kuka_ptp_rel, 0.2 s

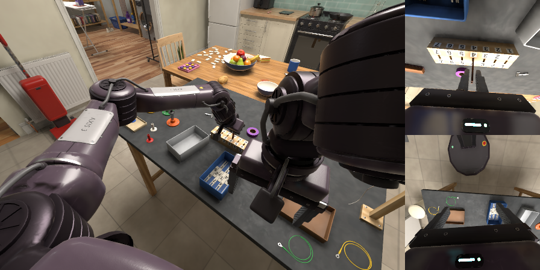R joints 155 12 -110 121 -48 51 -153, 307 18 320, 0 0 -100, 0 100 0, 110. L joints 88 38 -101 73 -49 -12 114, 697 210 95, 51 -9 -85, 17 99 0, 15. Torso joints 716. Camera 126 43 630, 62 36 -70, 50 -87 0

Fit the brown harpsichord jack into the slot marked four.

R: PTP_REL {A1 0.05, A2 0.08, A3 0.09, A4 0.13, A5 -0.01, A6 -0.01, A7 0.10}
L: PTP_REL {A1 0.04, A2 0.09, A3 0.01, A4 0.20, A5 -0.03, A6 -0.10, A7 0.07}
L: GRIP(24.3)
